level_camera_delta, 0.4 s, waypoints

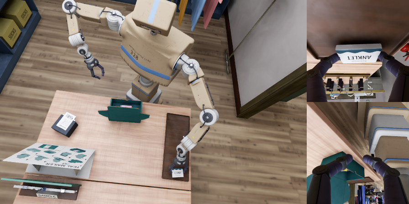R -256 1163 744, 40 87 -29, 58 0 81, 19, tips 0 -18 146, 0 17 147. L 331 1271 76, 3 85 -53, 100 0 5, 74, tips 0 47 146, 0 -43 147. Base. Camera 1303, 11 90 42, 99 -13 0

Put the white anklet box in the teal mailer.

R500500500500500499501t500500499i500500500 L501451501501501500485t500489499i500516498 B500500500
